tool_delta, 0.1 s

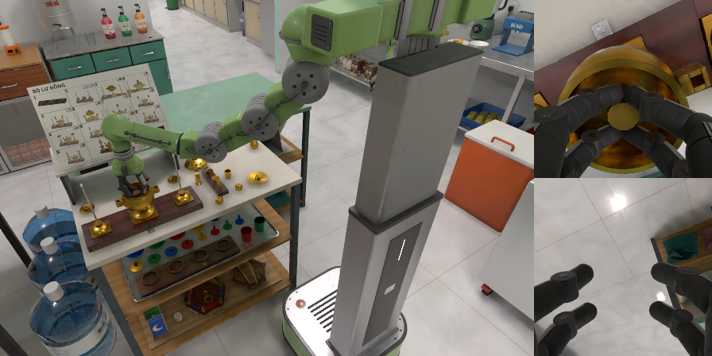R 487 667 1460, -3 97 24, -99 0 -13, 45, tips 18 -31 147, 18 31 147, -18 30 147, -18 -31 147. L -470 773 942, 0 100 0, 100 0 9, 0, tips 18 8 147, 18 -8 147, -18 -8 147, -18 9 147. Base. Camera 901, -2 61 79, 100 3 0

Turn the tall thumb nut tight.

R500500500500500500501t500500500i500500500m500500500r500500500 L500500500500500501500t500488494i500519491m500518491r500483492 B500500500
